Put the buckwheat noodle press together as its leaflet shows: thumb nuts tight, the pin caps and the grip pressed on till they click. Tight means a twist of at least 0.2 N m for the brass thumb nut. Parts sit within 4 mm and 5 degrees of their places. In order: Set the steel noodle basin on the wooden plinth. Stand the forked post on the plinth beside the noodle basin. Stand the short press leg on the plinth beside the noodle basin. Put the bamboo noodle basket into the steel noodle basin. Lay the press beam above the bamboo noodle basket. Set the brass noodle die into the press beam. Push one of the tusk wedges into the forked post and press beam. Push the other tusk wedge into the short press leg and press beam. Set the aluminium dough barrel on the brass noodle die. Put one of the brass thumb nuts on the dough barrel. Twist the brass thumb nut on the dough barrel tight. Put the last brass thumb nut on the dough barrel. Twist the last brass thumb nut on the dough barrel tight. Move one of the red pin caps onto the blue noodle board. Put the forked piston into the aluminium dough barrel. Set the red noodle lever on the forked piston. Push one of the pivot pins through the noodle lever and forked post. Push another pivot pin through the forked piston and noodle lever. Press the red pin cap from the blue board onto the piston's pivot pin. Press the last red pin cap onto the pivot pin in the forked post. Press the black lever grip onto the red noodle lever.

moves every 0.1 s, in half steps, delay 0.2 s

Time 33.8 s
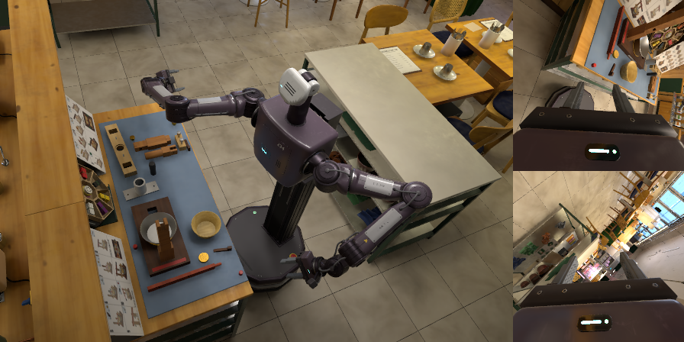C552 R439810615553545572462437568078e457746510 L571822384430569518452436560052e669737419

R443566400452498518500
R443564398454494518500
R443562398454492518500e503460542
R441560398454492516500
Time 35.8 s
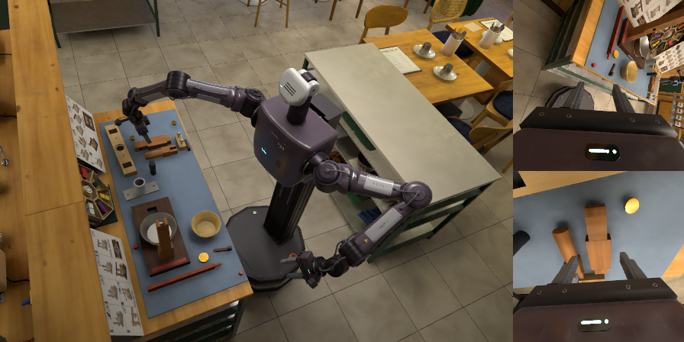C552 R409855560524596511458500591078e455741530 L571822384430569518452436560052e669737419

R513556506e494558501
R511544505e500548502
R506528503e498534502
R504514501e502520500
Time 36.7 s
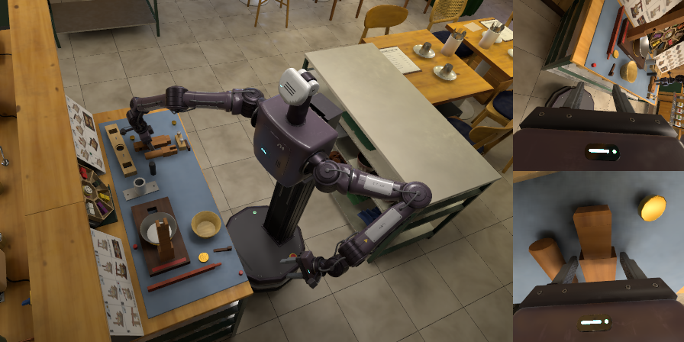C552 R411869561524597510459500591078e454756530 L571822384430569518452436560052e669737420

hold
R502498500500500500460
R502498500500500502460
R502498500500500500490
R502498500500500500490
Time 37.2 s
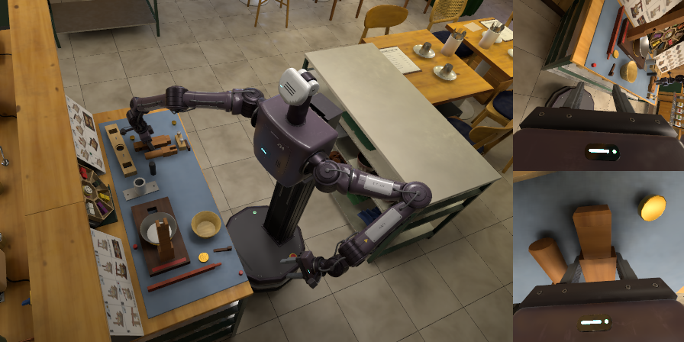C552 R411869561524597510459500591058e454755530 L571822384430569518452436560052e669737420

R500498502500500500490
hold
hold
hold
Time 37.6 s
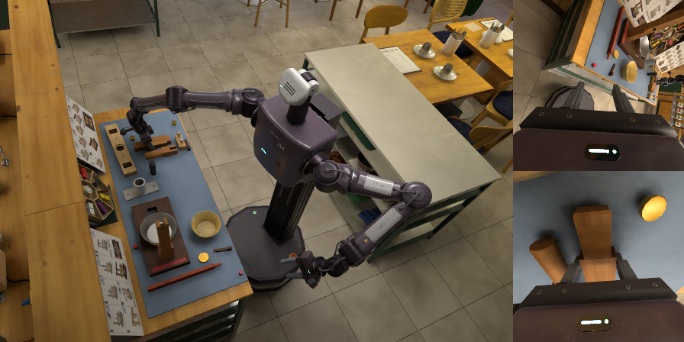C552 R411869561524597511458500591058e454756530 L571822384430569518452436560052e669737420

hold
R502474502
R505450505502500500500e501474478
R506440515510498499500 Le498500496
R507438527516496498500
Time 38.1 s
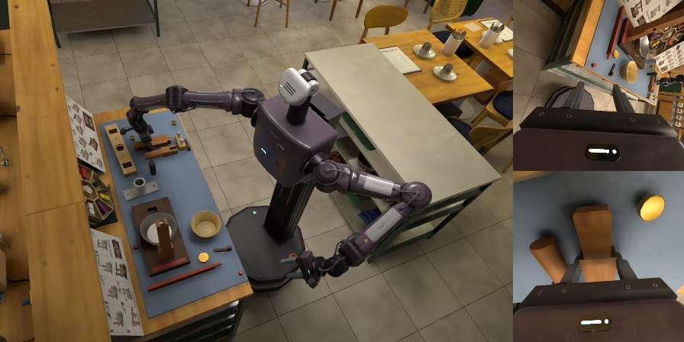C552 R411866562524597511458500591058e454753528 L571822384431570518452436560052e669738420

R508434533518496498500
R511434539522496497500
R510426547524496495500
R511416555527496493500
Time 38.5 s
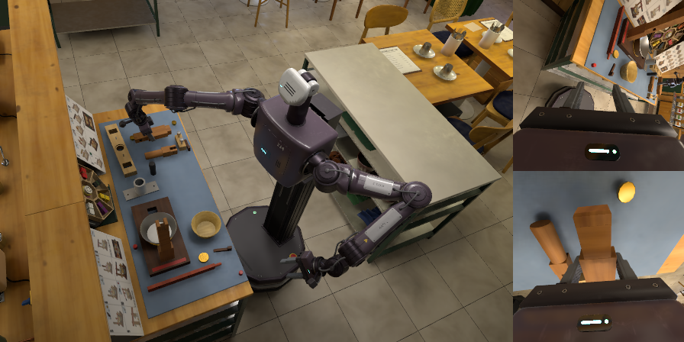C552 R412852568524594523456490589058e455746519 L571822384431570518452436560052e669737420

R514404565531494492500
R517392570535492492500
R517386572537494489500
R517386572537494487500
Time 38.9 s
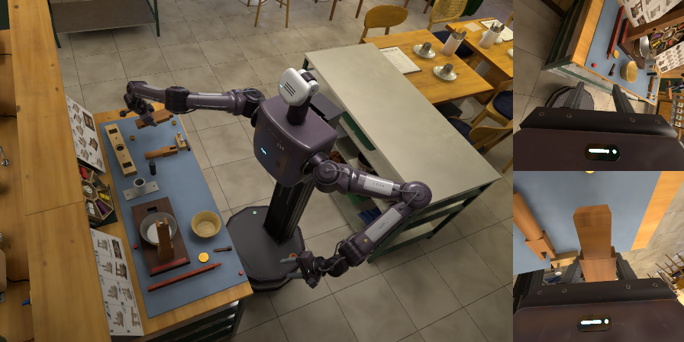C552 R414833581527586544451473583058e458742511 L571822384431570518452436560052e669737420

R515386573535494488500
R515384571535494486500
R515382569536496485500e502516486
R514382567536496485500e501520490
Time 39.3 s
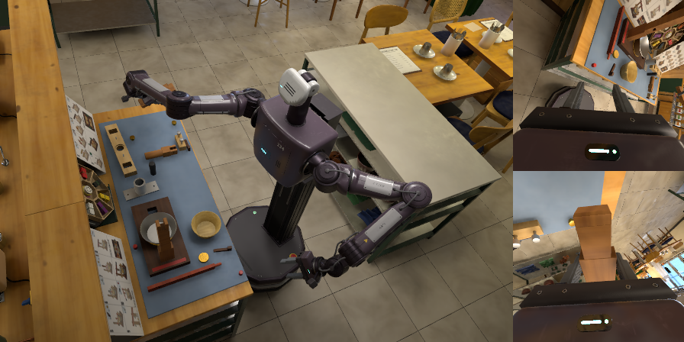C552 R418807597531568566445457571058e459743505 L571822384430570518452436560052e669737420

R516382565536496483500e500526496
R516380563536498483500e497530504
R514378561534498484500e494536515
R513376559534500482500e489536524
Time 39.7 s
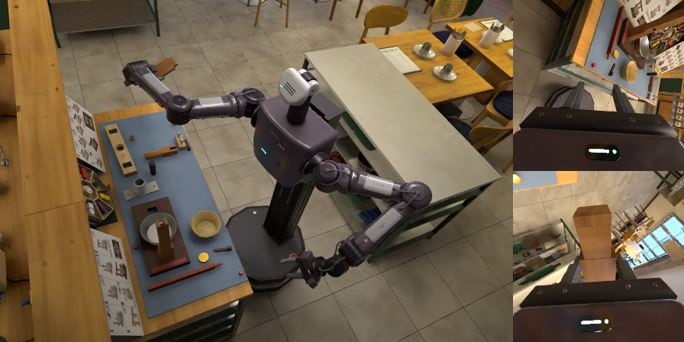C552 R420781611536544583437446556058e459748505 L571822384430569518452436560052e669737419

R513374555536500481500e493534525
R512372551536500481500e492534531
R512372545534502482500
R509370541534502482500
